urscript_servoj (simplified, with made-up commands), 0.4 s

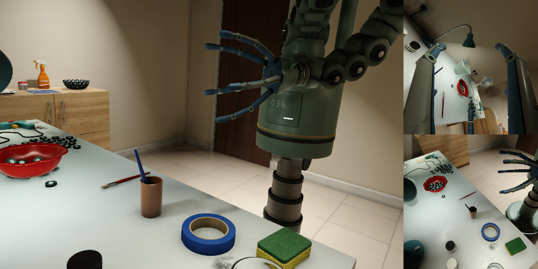R joints -39 22 -25 32 -67 20 -84, 528 5 326, 82 -57 -7, -56 -82 14, 182, tips 0 -100 192, 95 -31 192, 59 81 192, -59 81 192, -95 -31 192. Torso joints 249. Camera 1060 409 360, -74 -62 -25, -65 76 5
servoj([-0.6723, 0.3896, -0.4371, 0.5656, -1.1665, 0.3460, -1.4625])
rq_move(0)
set_thumb([0.000, -0.100, 0.192])
set_index([0.095, -0.031, 0.192])
set_middle([0.059, 0.081, 0.192])
set_ring([-0.059, 0.081, 0.192])
set_little([-0.095, -0.031, 0.192])
set_torso([0.249])

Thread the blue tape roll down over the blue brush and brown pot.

servoj([-0.6365, 0.3855, -0.4475, 0.5568, -1.1653, 0.3370, -1.4157])
rq_move(18)
set_thumb([0.000, -0.088, 0.192])
set_index([0.084, -0.027, 0.192])
set_middle([0.052, 0.072, 0.192])
set_ring([-0.052, 0.072, 0.192])
set_little([-0.084, -0.027, 0.192])
